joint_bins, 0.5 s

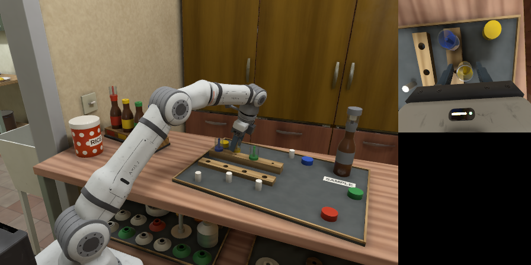R joints 27 41 60 15 86 -112, 654 -232 1189, 2 29 -96, 99 -12 -2, 54. Torso joints 590. Base. Camera -334 -500 1662, 85 37 -38, 39 -92 -1

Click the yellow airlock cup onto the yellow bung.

128 128 128 128 128 128 0 128 128 128 128
